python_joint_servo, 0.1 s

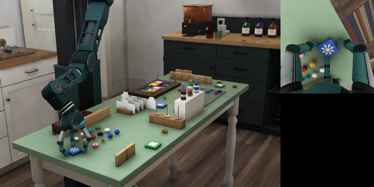R joints 70 31 53 40 -90 81, 313 -406 18, 0 0 -100, -89 -45 0, 64, tips 0 -40 152, 35 20 153, -35 20 153. Torso joints 768. Base. Camera 1330 -1225 644, -61 74 -30, 77 63 -2
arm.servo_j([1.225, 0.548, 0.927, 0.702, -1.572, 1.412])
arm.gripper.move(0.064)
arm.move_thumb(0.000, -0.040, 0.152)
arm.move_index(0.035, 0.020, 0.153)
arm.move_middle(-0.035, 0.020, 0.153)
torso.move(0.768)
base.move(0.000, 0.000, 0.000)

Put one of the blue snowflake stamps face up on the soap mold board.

arm.servo_j([1.225, 0.552, 0.913, 0.702, -1.563, 1.405])
arm.gripper.move(0.041)
arm.move_thumb(0.000, -0.037, 0.152)
arm.move_index(0.031, 0.017, 0.152)
arm.move_middle(-0.031, 0.017, 0.152)
